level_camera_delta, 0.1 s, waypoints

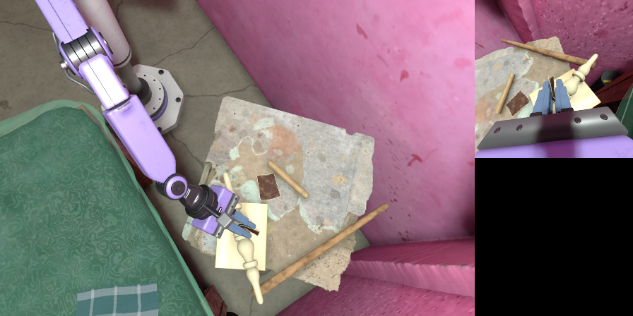R 28 837 60, 67 67 -33, -44 0 -90, 12. Camera 1639, 1 97 26, 100 -1 0

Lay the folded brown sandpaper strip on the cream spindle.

R488505491500498500499
